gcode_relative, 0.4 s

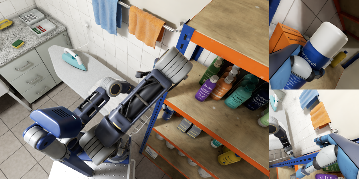R 362 -287 1602, 0 0 -100, 100 0 0, 81, tips 13 -10 103, 18 89 104, 3 90 105, -11 90 102. L 466 -483 1085, -84 -55 -5, -55 83 6, 31, tips 12 -18 102, 17 -63 103, 3 -59 104, -11 -65 101. Camera -32 -202 2106, 54 -1 -84, 7 -100 6

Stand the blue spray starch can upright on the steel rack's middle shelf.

T2 G91 G1 X-1.4 Y0.8 Z-8.9 A0.0 B0.0 C0.0 S15.6
